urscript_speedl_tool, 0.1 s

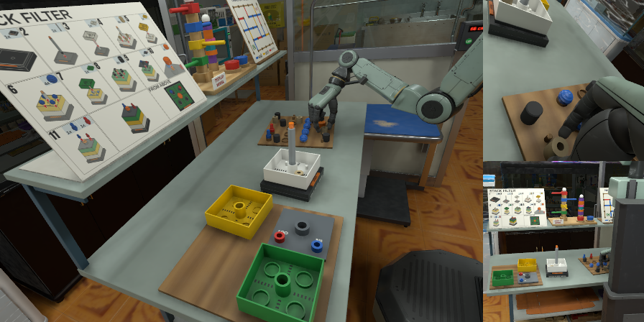R 279 456 980, 2 100 -7, -95 -1 -31, 15, tips 19 32 149, 20 80 150, 8 53 90, -14 48 79. Base. Camera 494, -6 50 86, 99 12 0

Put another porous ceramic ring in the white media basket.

speedl(in_tool([0.000, 0.000, 0.000, 0.00, 0.00, 0.00]), a=5)
rq_move(237)
set_thumb([0.001, 0.018, 0.000])
set_index([0.003, -0.034, 0.001])
set_middle([0.000, 0.000, 0.000])
set_ring([0.000, 0.000, 0.000])
set_base([0.000, 0.000, 0.00])
